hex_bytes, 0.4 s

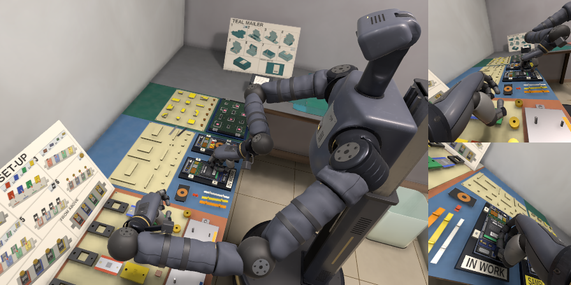R 92 779 754, -16 99 5, -92 -16 36, 0, tips 17 39 106, 19 51 108, 7 45 63, -10 43 56, -22 42 51. L -59 721 524, 46 78 43, 20 38 -90, 4, tips 18 -34 107, 18 -61 108, 6 -43 73, -10 -40 66, -21 -39 59. Base. Camera 790, 7 65 76, 99 -10 0

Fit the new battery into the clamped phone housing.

7F37FA82C8028037E5FFF800800800800800800800800800800800800800800800800800800800800800F66800800800800800800800800800800800800800800800800800800
